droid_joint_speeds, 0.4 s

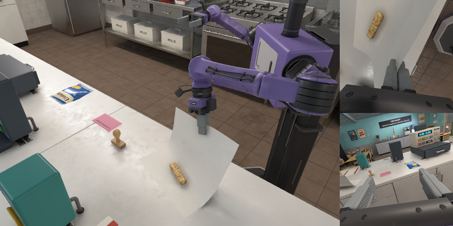R joints 138 132 70 125 110 59 -56, 424 -428 1187, 85 52 -7, 52 -85 -3, 94. L joints 129 58 56 116 55 122 -36, 442 312 1029, -4 33 -94, -69 -69 -21, 6. Torso joints 752. Camera 592 1000 1595, -4 -82 -58, -100 6 -2

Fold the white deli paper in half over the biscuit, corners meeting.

[0.00, 0.00, 0.00, 0.00, 0.00, 0.00, 0.00, 0.00, -0.24, -0.18, -0.08, -0.93, 0.45, 0.04, -0.87, 1.00, 0.000]
